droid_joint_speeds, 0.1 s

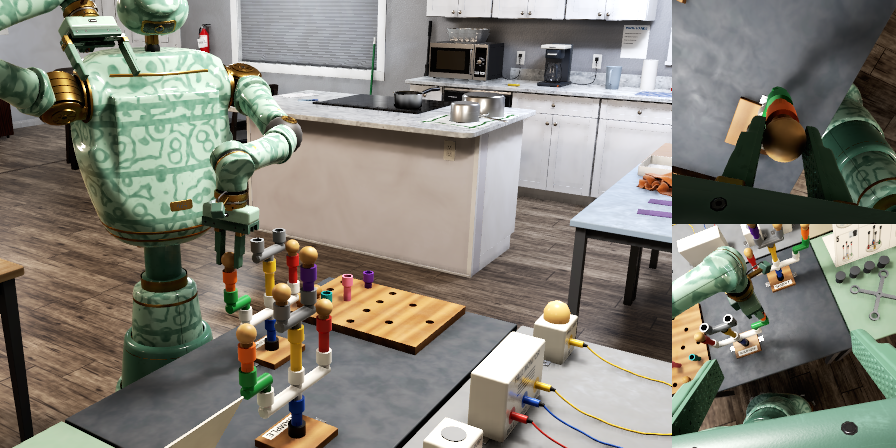R joints 133 60 -66 137 -110 122 -152, 288 -204 640, 61 14 -78, 22 -98 0, 110. L joints 74 -5 -78 56 106 -108 34, 492 -55 257, -4 -5 -100, -86 -50 6, 32. Torso joints 480. Base. Camera 1771 -721 781, -77 57 -30, 59 81 1

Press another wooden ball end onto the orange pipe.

[0.01, 0.00, 0.01, 0.01, 0.01, 0.01, 0.01, 0.00, 0.00, 0.00, 0.00, 0.02, 0.00, 0.00, 0.02, 1.00, -0.001, 0.000, 0.000, 0.00]
